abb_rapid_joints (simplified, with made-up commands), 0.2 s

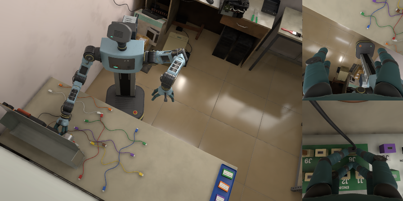R joints 11 23 5 95 3 -53 -65, 617 -437 83, 79 -31 -54, 38 92 3, 10, tips 19 -14 129, 19 13 131, -19 4 130, -19 -4 130. L joints 153 40 -129 74 -50 109 -65, 453 300 461, 0 0 -100, 0 -100 0, 112, tips 19 66 131, 19 -66 131, -19 -66 131, -19 66 131. Torso joints 645. Base. Camera 1140 131 1730, -46 6 -89, -2 100 8
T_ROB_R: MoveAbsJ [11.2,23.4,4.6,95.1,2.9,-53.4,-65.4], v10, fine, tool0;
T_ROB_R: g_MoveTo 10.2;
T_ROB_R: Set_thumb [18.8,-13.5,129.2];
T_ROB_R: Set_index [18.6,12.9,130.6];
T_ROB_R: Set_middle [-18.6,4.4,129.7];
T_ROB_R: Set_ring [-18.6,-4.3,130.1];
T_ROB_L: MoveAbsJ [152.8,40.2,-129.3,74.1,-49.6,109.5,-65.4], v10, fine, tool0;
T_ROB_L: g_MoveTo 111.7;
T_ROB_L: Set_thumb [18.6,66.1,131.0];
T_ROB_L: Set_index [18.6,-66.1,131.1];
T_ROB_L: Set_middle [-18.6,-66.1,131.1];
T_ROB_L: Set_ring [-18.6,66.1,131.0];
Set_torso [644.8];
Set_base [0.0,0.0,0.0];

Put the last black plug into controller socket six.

T_ROB_R: MoveAbsJ [11.9,23.4,4.5,94.1,2.7,-52.7,-65.4], v20, fine, tool0;
T_ROB_R: g_MoveTo 0.0;
T_ROB_R: Set_thumb [18.6,20.5,106.2];
T_ROB_R: Set_index [18.6,-36.0,78.7];
T_ROB_R: Set_middle [-18.6,-39.4,79.8];
T_ROB_R: Set_ring [-18.6,40.7,79.1];
T_ROB_L: MoveAbsJ [152.5,40.0,-129.3,73.8,-49.6,109.4,-65.5], v10, fine, tool0;
Set_base [-0.1,0.0,0.0];
